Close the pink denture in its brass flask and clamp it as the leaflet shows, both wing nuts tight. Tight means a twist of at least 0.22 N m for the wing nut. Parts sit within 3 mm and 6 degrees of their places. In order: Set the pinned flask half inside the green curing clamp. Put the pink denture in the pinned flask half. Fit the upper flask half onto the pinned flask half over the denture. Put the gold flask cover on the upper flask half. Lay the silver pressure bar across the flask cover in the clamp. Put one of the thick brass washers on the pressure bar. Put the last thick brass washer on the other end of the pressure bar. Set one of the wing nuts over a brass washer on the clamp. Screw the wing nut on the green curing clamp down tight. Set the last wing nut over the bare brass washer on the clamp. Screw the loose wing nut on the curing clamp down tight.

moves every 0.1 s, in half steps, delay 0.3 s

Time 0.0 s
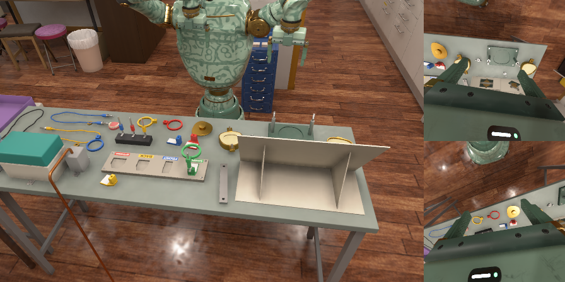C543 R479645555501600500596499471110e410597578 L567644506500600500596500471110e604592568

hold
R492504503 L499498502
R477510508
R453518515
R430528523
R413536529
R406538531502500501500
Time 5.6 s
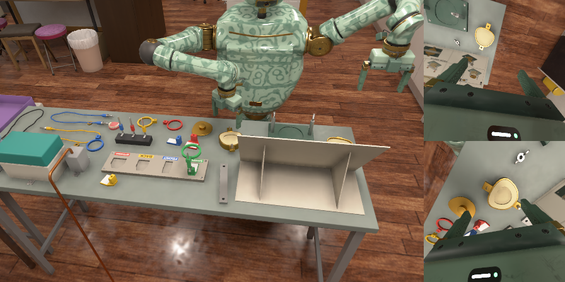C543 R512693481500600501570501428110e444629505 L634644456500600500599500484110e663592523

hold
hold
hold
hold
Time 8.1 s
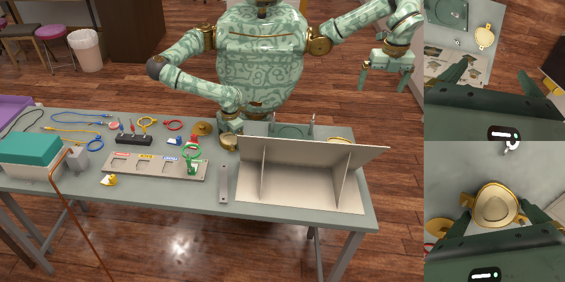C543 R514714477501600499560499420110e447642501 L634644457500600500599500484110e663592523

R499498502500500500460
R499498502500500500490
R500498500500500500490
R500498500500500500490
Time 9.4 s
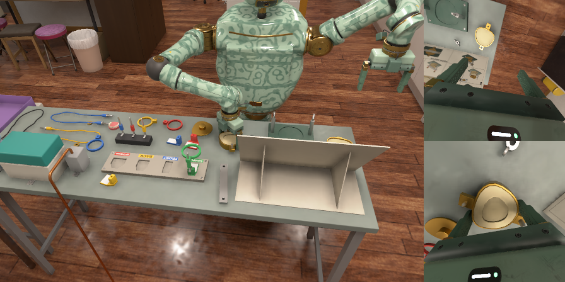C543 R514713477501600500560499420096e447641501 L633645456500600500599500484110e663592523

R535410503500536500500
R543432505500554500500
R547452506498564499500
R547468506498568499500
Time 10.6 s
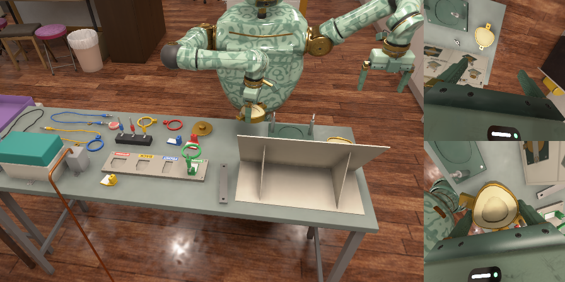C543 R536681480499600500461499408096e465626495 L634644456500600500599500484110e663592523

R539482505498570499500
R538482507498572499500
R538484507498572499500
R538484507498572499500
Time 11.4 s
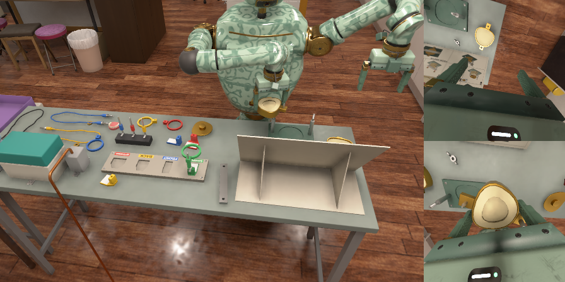C543 R553675482500600500400500491096e481630491 L634644456500600500599500484110e663592523

R545482507498572499500e548514500
R549488507498570499500e551516501
R551500508498568499500
R548528509498564499500
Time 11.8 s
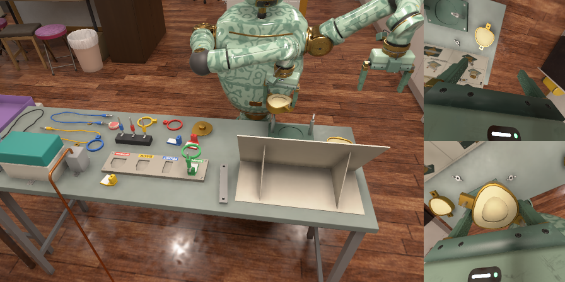C543 R562672483500600501410500544096e491631490 L634644456500600500599500484110e663592523

R540558508498554499500e535544503
R528588505500532500500e523554503
R520608504e509566504
R511608505
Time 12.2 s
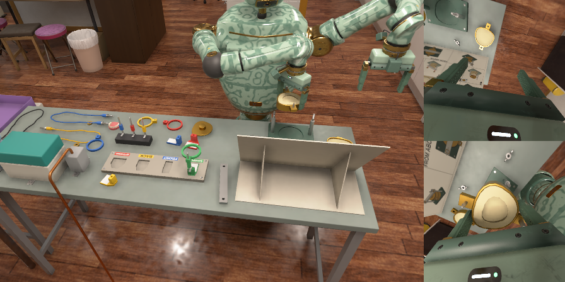C543 R573674485500600500444500583096e502636491 L634644456500600500599500484110e663592523

R505590504
R500566504
R498544504
R499520502
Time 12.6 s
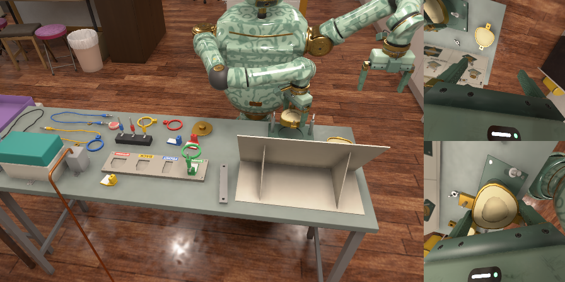C543 R578695485500600500457500590096e506649492 L634645456500600500599500484110e663592523

hold
R499496502
hold
hold
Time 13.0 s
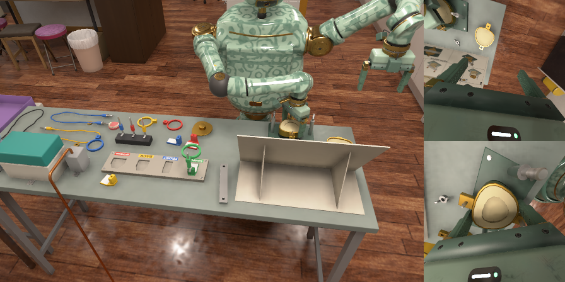C543 R578707485500600500456500590096e505656493 L634644456500600500599500484110e663592523

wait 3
R501498503
R501502503
R501504503
R501504503499502497500
R503504503
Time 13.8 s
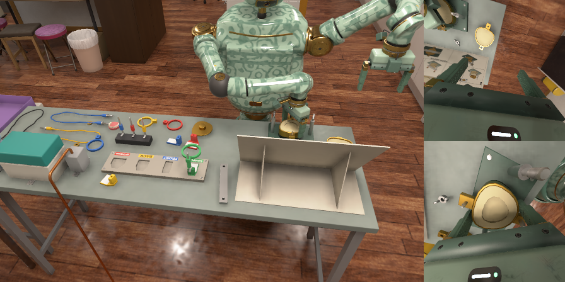C543 R578707485500600500456500590096e505657493 L634644456500600500599500484110e663592523

R501504503
R501506503
R499506502
R499506502
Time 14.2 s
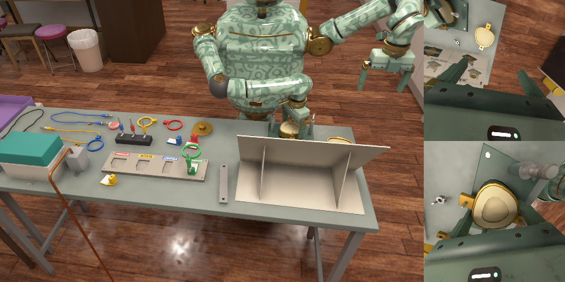C543 R578709486501600500457501590096e505658493 L634644456500600500599500484110e663592523

R499504502
hold
R500498500
hold
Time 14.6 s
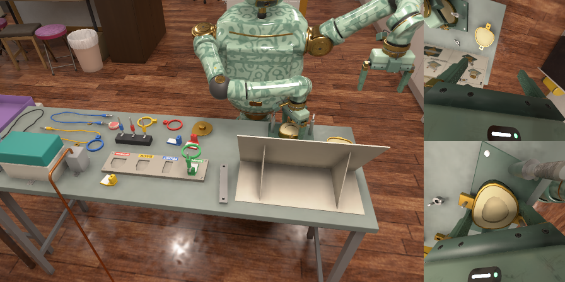C543 R579711486501600500457501590096e505660493 L634644456500600500599500484110e663592523

hold
R499500502500500500510
R499502502500500500507
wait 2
R500494500 L499502502
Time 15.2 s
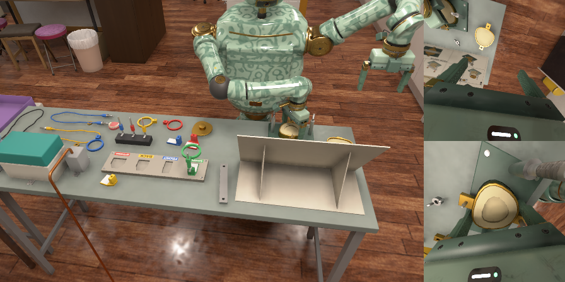C543 R579711486501600500457500590097e506660493 L634644457500600500599500484110e663592523

R500476500 L497514503500496500500
R497454501 L491532505500492500500
R491426501500496500500 L488560508500482500500
R478406500500490500500 L484584508500472500500
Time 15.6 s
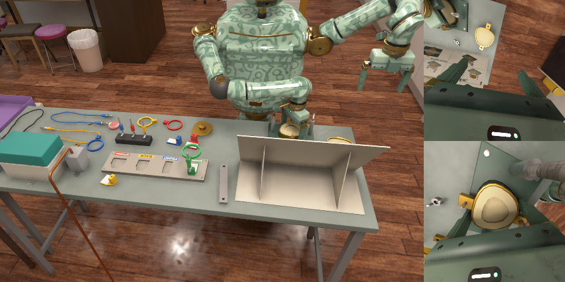C543 R579711486501600500457500590103e505660493 L634645457500600500599500484110e663592523

R447410502500484500500 L481596510500464500500
R416424505500476500500 L478602511500458500500e506520479
R394444507502472501500 L476604512498454499500e502520475
R384462509502468501500 L476602512498452499500e495516470
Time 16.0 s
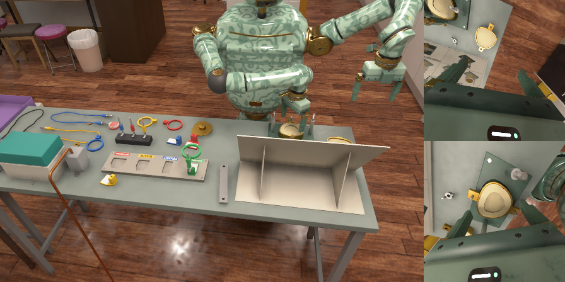C543 R576697486501600500454501589103e503650491 L631657458500600500600500497110e665595521

R378476509501466503500 L478602513500452500500
R378482509501464503500 L478602511499456502500
R378488509504460502500e384490531 L481594510499464502500
R380494509504458502496 L484578508498474499500
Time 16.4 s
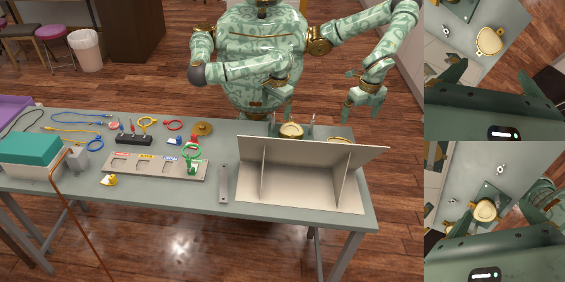C543 R556684487502600500437502577103e483642490 L626680460500600500595500531110e664599516

R379498511502458501500 L486558507498484499500
R378498513502458501493 L491538505500490500500
R378498513501456503500 L497518503
R381500512501454503492
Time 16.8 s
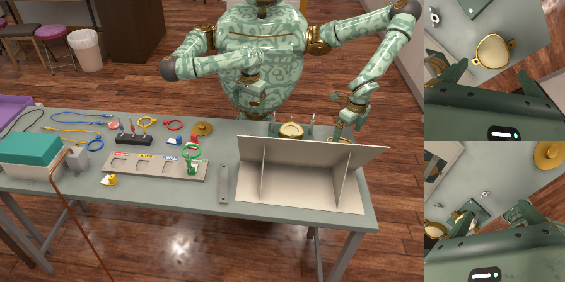C543 R530681488502600500417501556099e458639496 L622700462500600500583500555110e660602506

R381500512502452501500
R382500515502452501492
R381500517500452500500
R384500515500452500493
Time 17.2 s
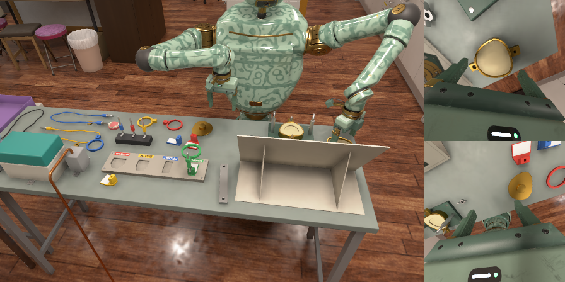C543 R504681490501600500404501527084e435635512 L621706463500600501581500559110e658603503

R381502517502452501500
R381502517502452501493
R383500517500452500500
R382500519500452500500
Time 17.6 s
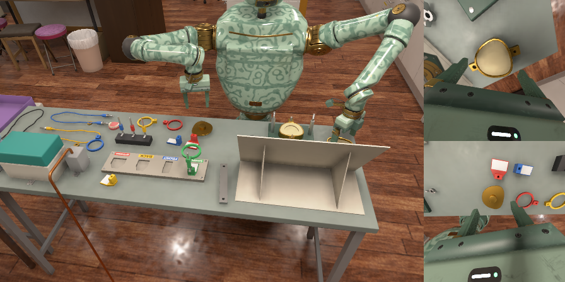C543 R479681493501600500400501491069e418634534 L621705463500600501581500559110e658603503

R381502521499454502500
R380502520499454502500
R380504520501456503500
R379506522502456501500
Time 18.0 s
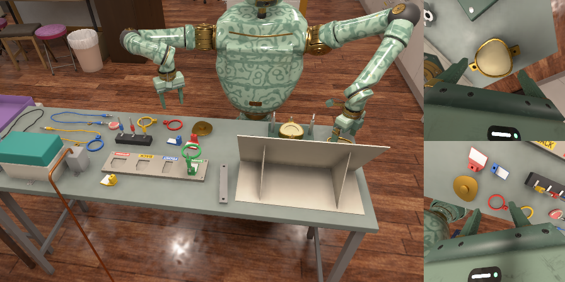C543 R453680497501600500410501457062e412636556 L621705463500600501581500559110e658603503

R381510523502458501500
R380516525499460502500
R380526525499462502500
R383536524501464503500
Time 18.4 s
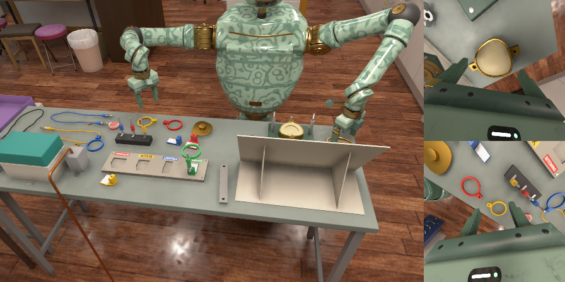C543 R428681501501600500429501430062e410640570 L621705463500600500581500559110e658603503

R390552522501468503500
R400568522499470502500
R425578519499474502500
R449580514501480503500
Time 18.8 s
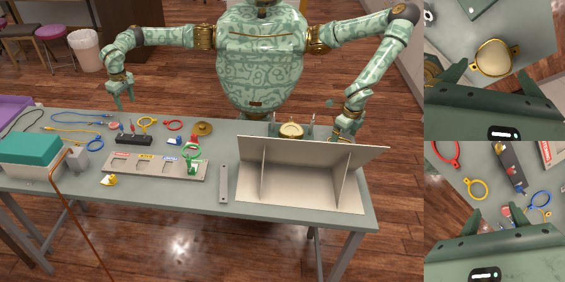C543 R403686505501600500452500412062e411642577 L621705463500600500581500559110e658603503

R471568508501488503500
R487552506499494502500
R496528505
R498508504
